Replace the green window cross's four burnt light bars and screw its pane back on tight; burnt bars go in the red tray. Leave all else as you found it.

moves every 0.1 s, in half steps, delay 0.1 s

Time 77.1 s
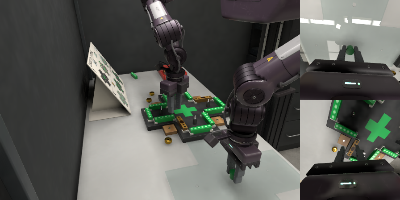C527 R518604426499600500580500561034e503509493 L551619356500600500481500598025e598496334

R528548490500562500500
R514556496500528500500
R503550503
R500536503
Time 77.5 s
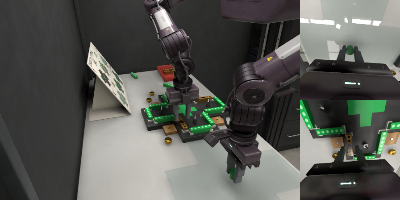C527 R524614423500600500598500520034e507516490 L551619356500600500481500598025e598496334

R500520503499500501475
R502508504
hold
hold
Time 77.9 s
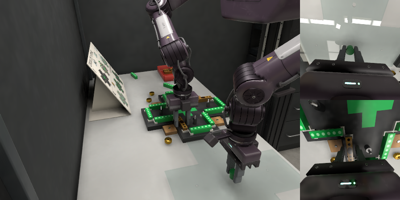C527 R523619423500600500598500520034e509519489 L551619356500600500481500598025e598496334

hold
hold
hold
hold
R501474501
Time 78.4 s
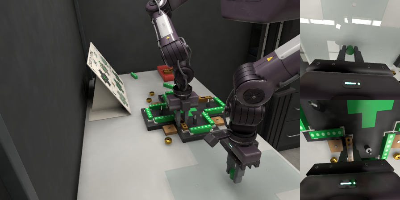C527 R523619423500600500598500520017e509519489 L551619356500600500481500598025e598496334

R502446504
R502430518500496500500
R502430537501490499500e470450524
R502454569501480499500e467446546
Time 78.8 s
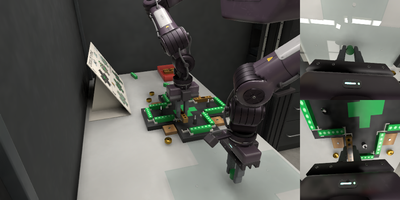C527 R524608425500600500598500522017e506515492 L551619356500600500481500598025e598496334

R504482598501472499500e473462572
R506496610500470500500
R505498612500468500500
R506500610500468500500
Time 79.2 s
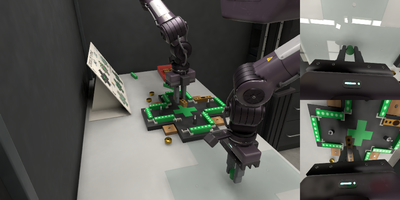C527 R524604446500600500591500542017e500506507 L551619356500600500481500598025e598496334

R505500609500468500500
R505498609500468500500
R505498609500470500500
R506500610500470500500
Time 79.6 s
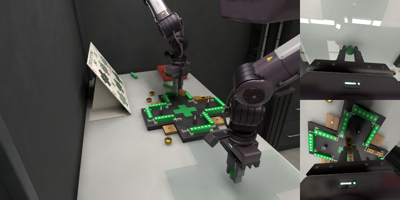C527 R525604470500600500578500563017e502502530 L551619356500600500481500598025e598496334

R506500610501468499500
R505500612501468499500
R506500610500468500500
R505500609499468501500
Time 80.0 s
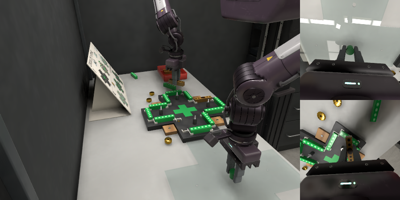C527 R526604494501600500561499579017e512496554 L551619356500600500481500598025e598496334

R505500609500468500500
R506500610500468500500
R505500609500468500500
R506500610501468501500
